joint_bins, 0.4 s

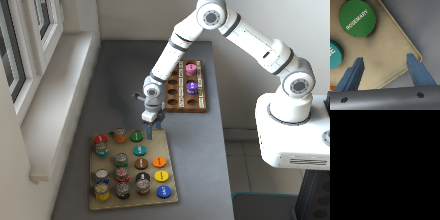R joints 1 48 106 0 27 23, 580 -11 42, 0 0 -100, -40 -92 0, 66. Torso joints 530. Base. Camera 449 1318 1196, 5 -79 -62, -100 -7 0

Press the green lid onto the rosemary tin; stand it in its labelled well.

127 134 112 126 138 52 153 128 128 128 128
